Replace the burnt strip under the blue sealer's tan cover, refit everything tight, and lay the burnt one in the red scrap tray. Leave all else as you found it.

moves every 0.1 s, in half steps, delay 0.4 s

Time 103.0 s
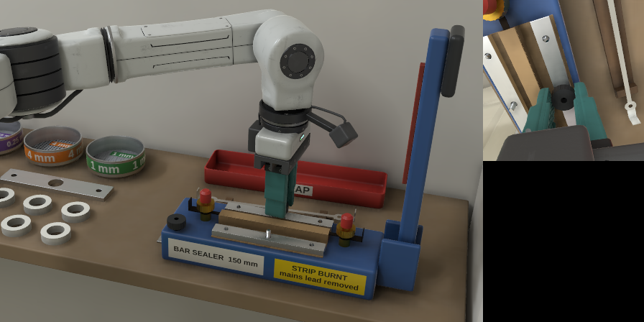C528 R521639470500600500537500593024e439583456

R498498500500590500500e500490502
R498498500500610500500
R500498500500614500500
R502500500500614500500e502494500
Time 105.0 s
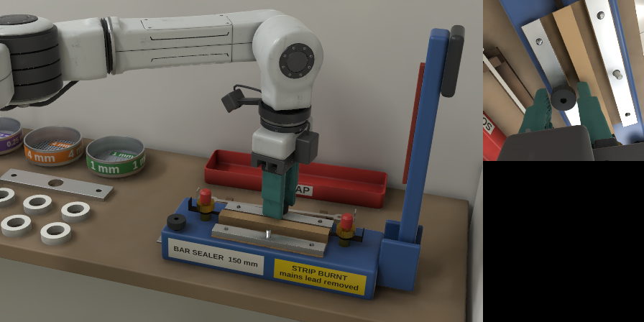C528 R520639470500600500444500417030e439579456

R500500498500514500500
R500500500500454500500
R500498500500410500500e496498500
R500498500500392500500
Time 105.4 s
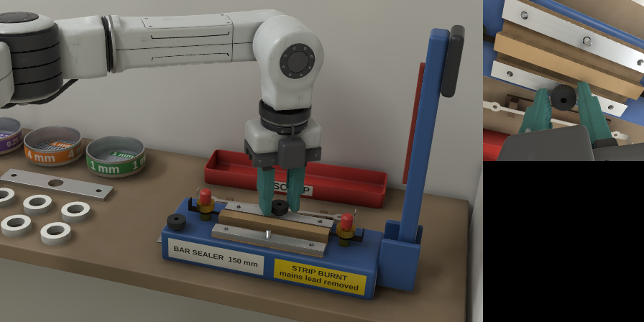C528 R520639471500600500402499479030e439579456

R500498500500388500500
R500498500500386500500e496502500
R500498500500386500495
R500498500500388500500e498500500
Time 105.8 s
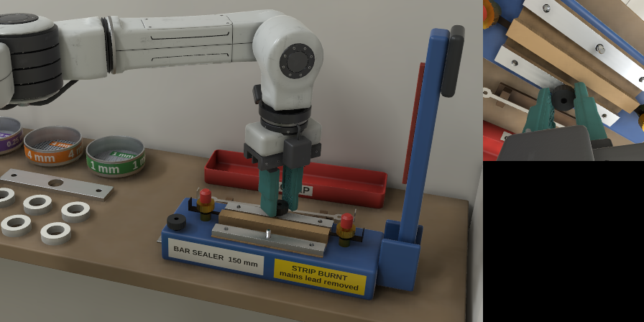C528 R520639471500600500418500443025e439579456

R500498500500388500500
R500498500500386500500e498500500
R500498500500386500500
R500498500500386500500
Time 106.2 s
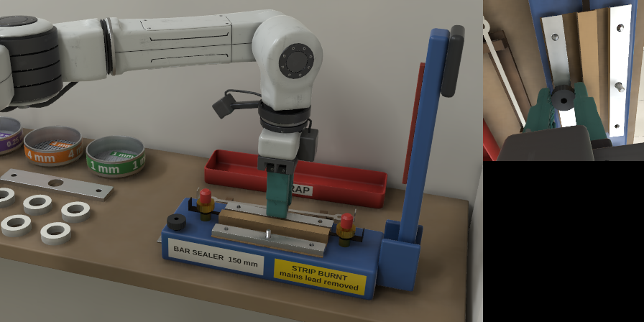C528 R520639470500600500487500401024e439580456

R500498500500386500500e502500500
R500498500500388500500
R500498500500388500500
R500498500500386500500e502502500
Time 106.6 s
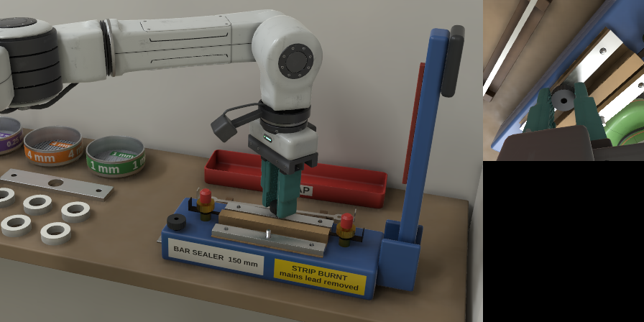C528 R520639470500600500564500423024e439580456

R500498500500386500500
R500498500500386500500
R500498500500386500500e504500500
R500498500500388500500
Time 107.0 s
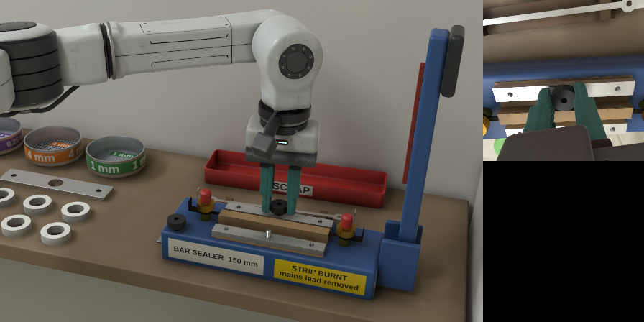C528 R520639470500600500600500495024e439581456

R500498500500394500500
R500498500500432500500
hold
R500498500498496500500
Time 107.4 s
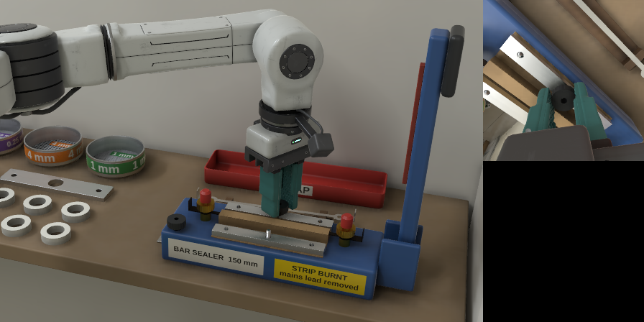C528 R521639470500600500571500571024e439582456

hold
hold
R500498500500502500510
R500498500500512500506
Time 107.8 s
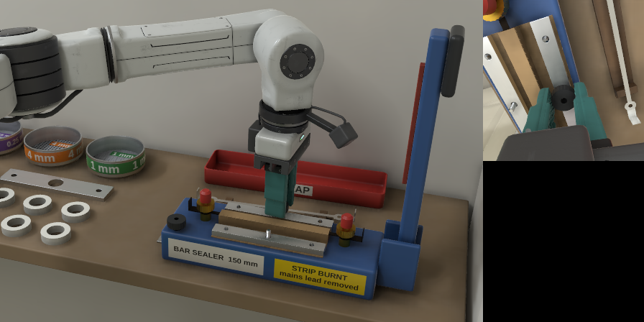C528 R521639470500600500537500593024e439583456

R500498500500550500500e498494500
R500498500500590500500
R500498500500608500500e500488502
R498500498500612500500
R498500500500614500500
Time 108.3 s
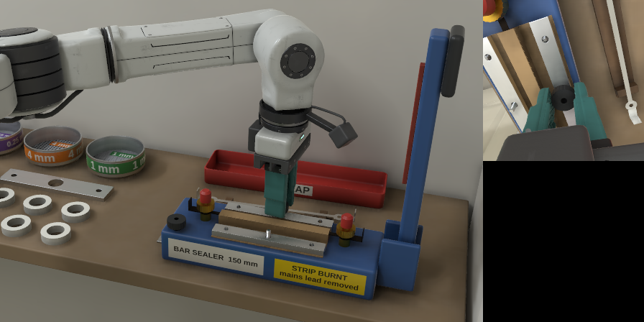C528 R521639470500600500540500592024e440583456

R500500500500614500500e498496500
R502500500500614500500
R500498500500612500500
R500500500500612500500e498496500
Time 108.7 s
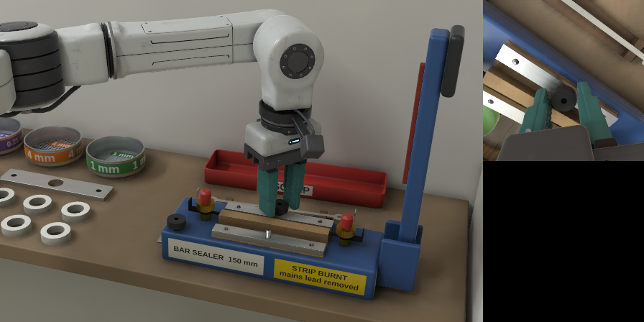C528 R520639471500600500591500542030e439581456

R500500500500614500500
R500500500500614500500e498494500
R500500498500612500500
R500498500500612500500e498494500
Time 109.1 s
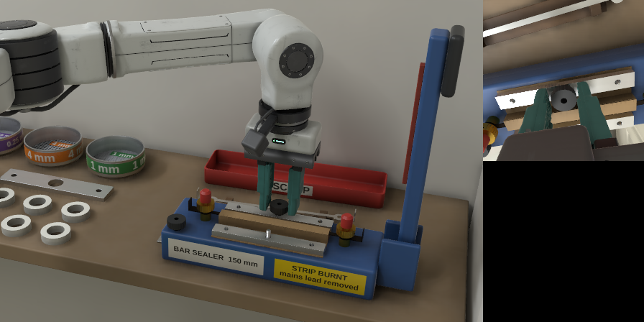C528 R521639471500600500592500461030e439581456

R500500500500614500500
R500500500500614500500
R500500498500614500500e498494500
R500500498502612500500
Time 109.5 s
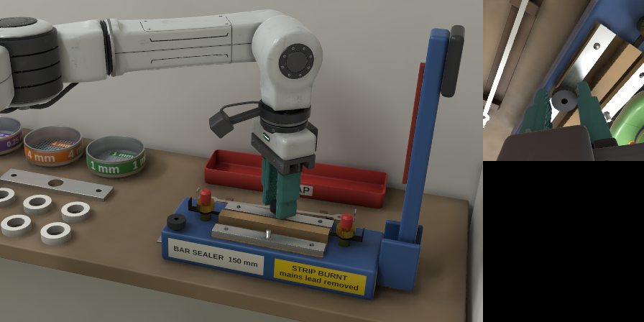C528 R520639471500600500534500406030e439580456

R500498500502612500500
R500498500500614500500e498496500
R500498500500606500490
R500498500500564500500
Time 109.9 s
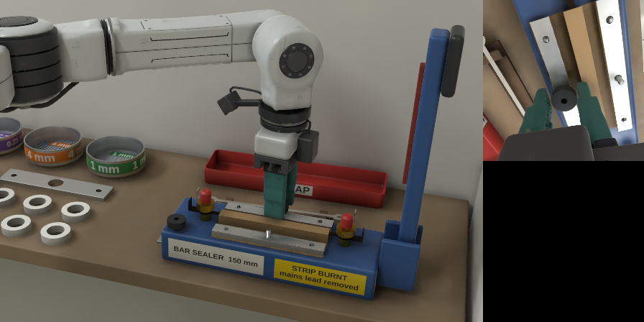C528 R520639470500600499453499412030e439579456

R500500500500514500500
R500500500500456500500
R500498500500412500500e498496500
R500498500500390500500
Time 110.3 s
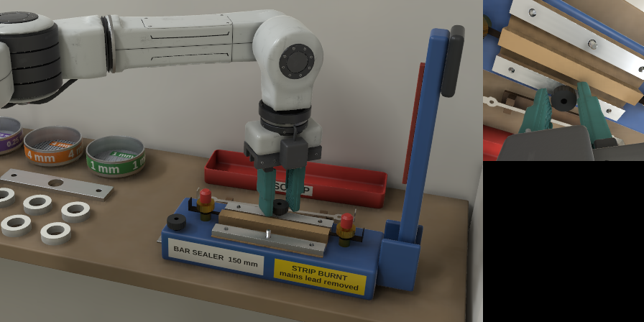C528 R520639470500600500404500473030e439579456

R500498500500386500500
R500498500500386500496e500500500
R500496500500388500500
R500496500500388500500
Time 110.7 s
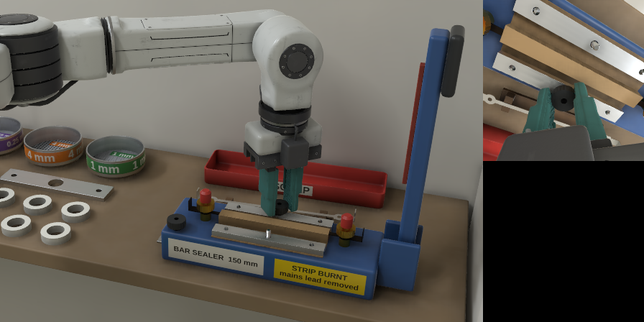C528 R520639471500600500412500452024e439579456

R500496500500386500500e500500500
R500496500500386500500
R500496500500386500500
R500496500500386500500e502500500
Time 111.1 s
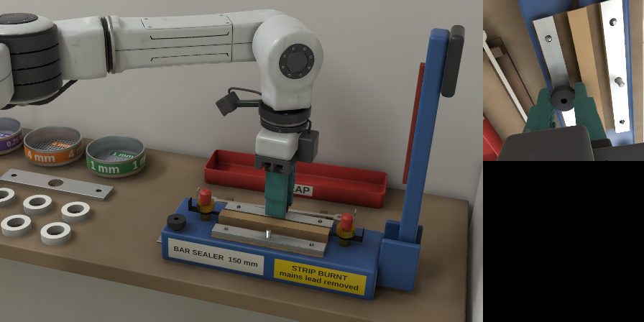C528 R520639470500600500476500403024e439579456

R500494500500386500500
R500494500500388500500
R500494500500388500500e502500500
R500494500500386500500
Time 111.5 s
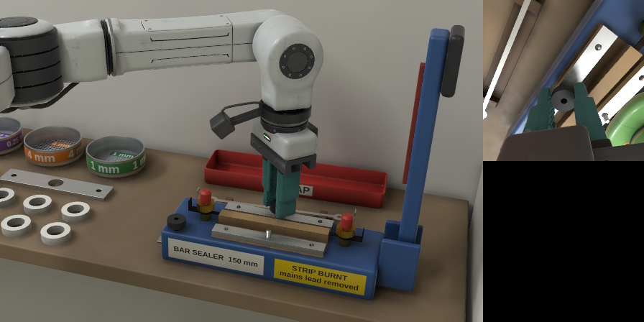C528 R520639470500600500556500417024e439580456

R500494500500386500500
R500494500500386500500e502500500
R500498500500388500500
R500498500500388500500
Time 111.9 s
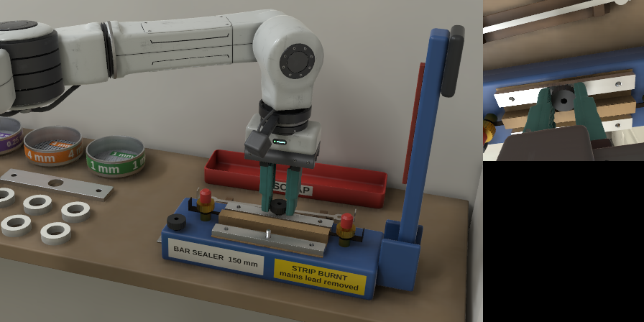C528 R520639470500600500599500485024e439581456

R500500498500394500500e500502500
R498500498500432500500
hold
R500500500500496500500
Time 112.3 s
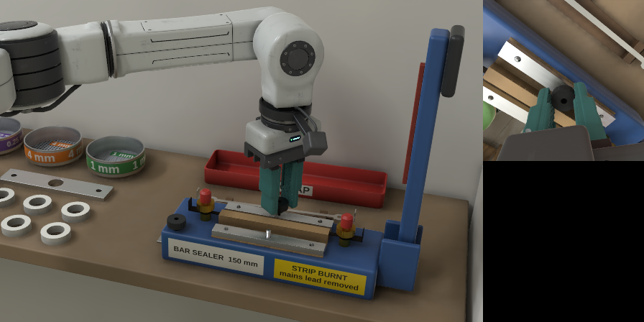C528 R520638471500600500578500563024e439581456

hold
hold
R498480500500508500500
R492460503500518500500
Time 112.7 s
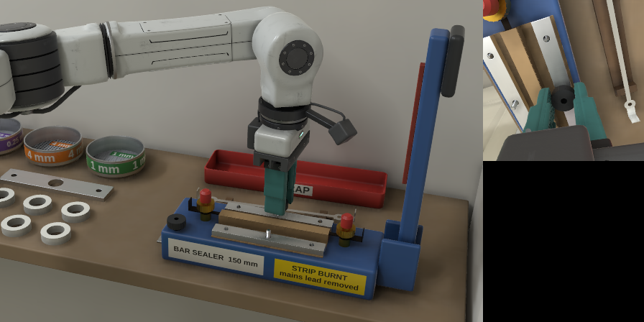C528 R520638470500600500537500593024e439582456

R473452508500542500500
R449458516500568500500
R430474524500588500500e435482518
R422488527500600500500e423492515
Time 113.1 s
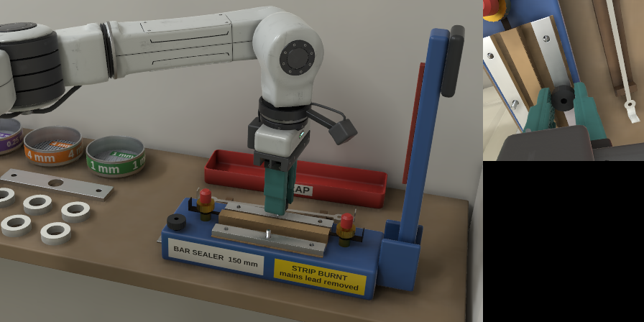C528 R520637470500600500539500592024e439581456

R418498527500606500500e425496512
R418506525500604500500e422498509
R428522522500594502500
R441536519500578502500
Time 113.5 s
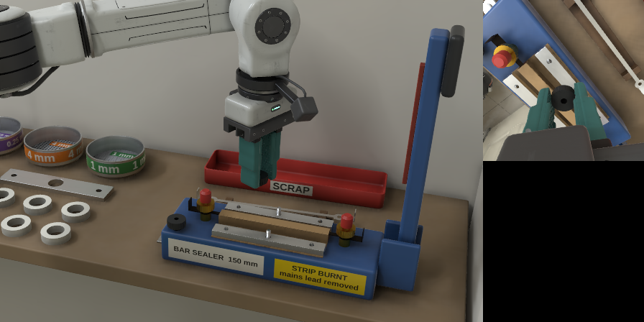C528 R511629474500600500575500566024e430577459

R465550511500552502500
R486552505500526500500
R498544500500510500500
R500528500500504500510
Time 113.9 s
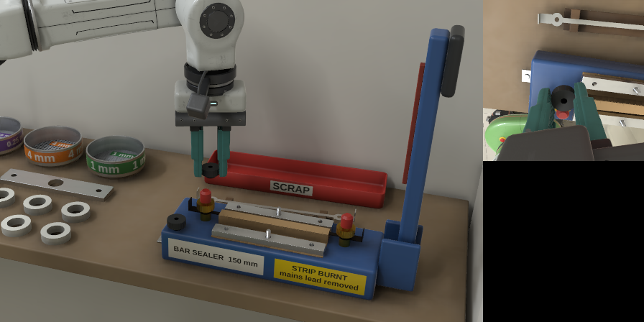C528 R494630479500600500600500498024e414577461

R500512500500500500508
hold
R500500500
hold
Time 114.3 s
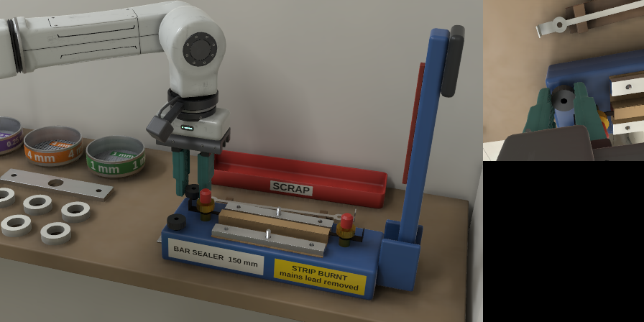C528 R490641481500600500596500473024e410583460

hold
hold
hold
R500480500500504500500
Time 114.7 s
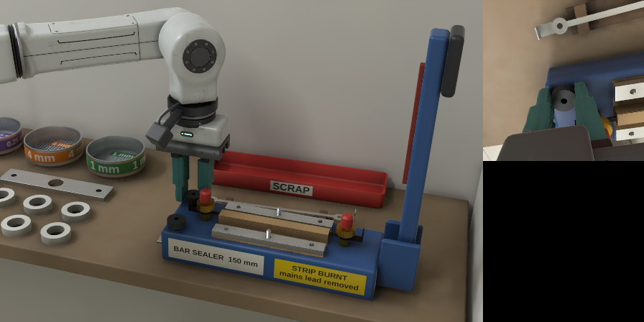C528 R489642481500600500596500472029e410584460

R502462498500512500491
R517448489500534500500e510464503
R532446479500558500500e528460504
R552458470500580500500e542472500
R565478462500594500500e556486497
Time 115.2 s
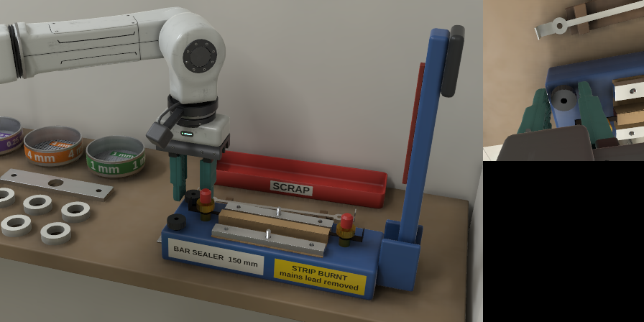C528 R490641481500600500596500472032e410584460

R571492458500602500500e562492495
R569498458500602500500e562494493
R569506458500600500500e567496490
R567514458500594500500
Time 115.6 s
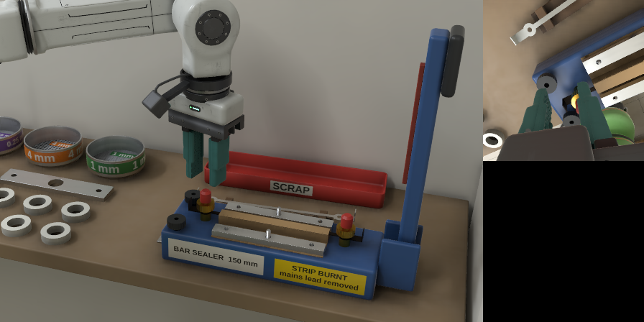C528 R496631477500600500578500437026e415577461

R552530470500576500500
R531546481500556500500
R513546491500530498500
R504534498502510498477
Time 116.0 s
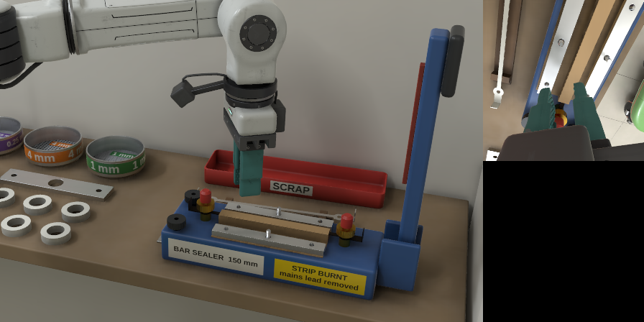C528 R511630468500600500515500401023e429575459

R500518500
hold
hold
hold
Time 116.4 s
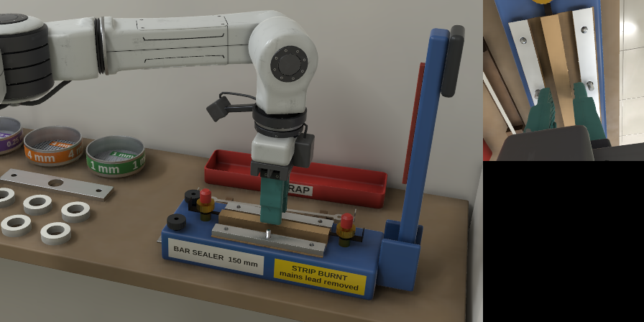C528 R518638463500600499472499404023e436580457

hold
hold
hold
hold
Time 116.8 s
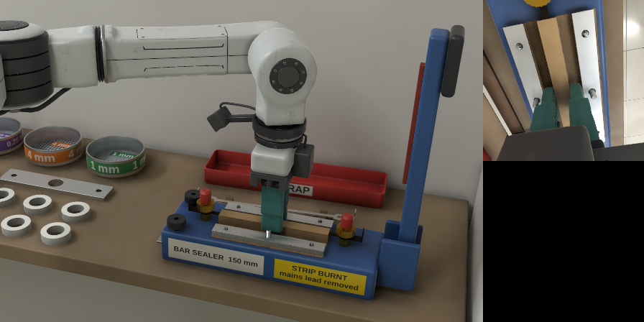C528 R518641463500600500472500404016e436581457

hold
R500496500
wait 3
R500484500
R498468500
R496454500500494500500e496472502
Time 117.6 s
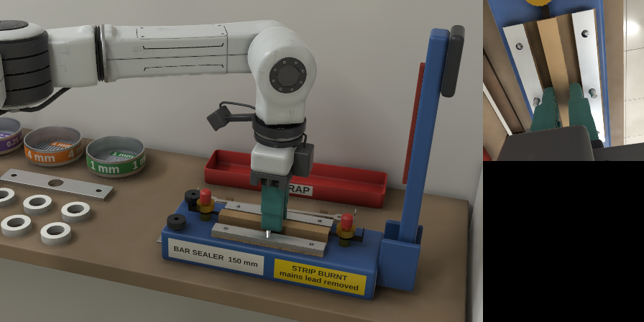C528 R518641463500600500472500404015e436581457

R492448503498488500500e496466504
R481450510500480500500
R465462513500472500500
R451472518500464500500
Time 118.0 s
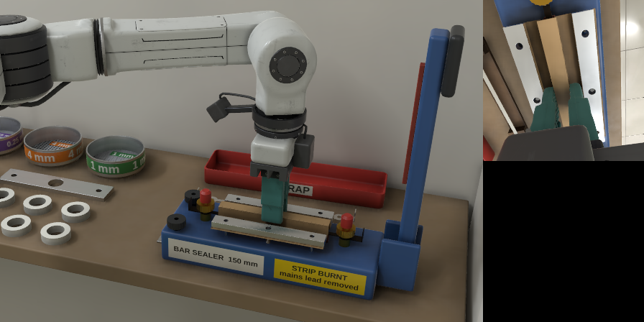C528 R518636463501600500472500404015e436580457

R442490525498458500500
R440496527498452500500
R438498527500450502500
R438498527500448502500e444496505
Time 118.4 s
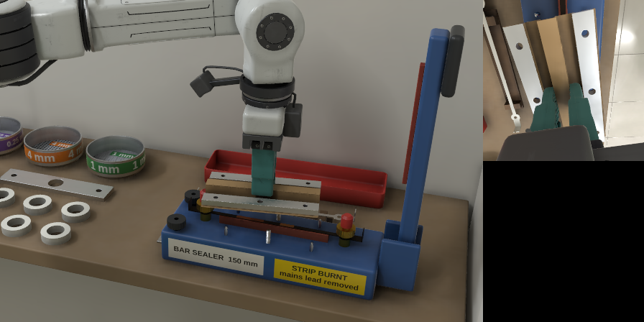C528 R513627466501600500489500401015e432574459

R438500525500446500500e440496503
R438500525500444500500
R438500527500444500500
R438496527500446500500
